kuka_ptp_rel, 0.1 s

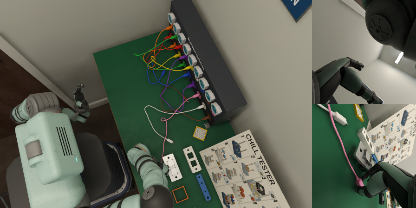R joints 137 35 -129 128 109 -91 159, 422 -171 812, -20 -37 -91, 89 -46 0, 10, tips 13 23 104, 13 54 105, 5 37 63. L joints -30 23 -18 143 0 79 28, 237 230 1001, 48 -50 72, -5 -83 -55, 81, tips 13 10 103, 18 -89 104, 3 -90 105. Torso joints 138. Base. Camera 400 -172 1875, 11 29 -95, 93 -37 0

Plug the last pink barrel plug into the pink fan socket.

R: GRIP(10.0)
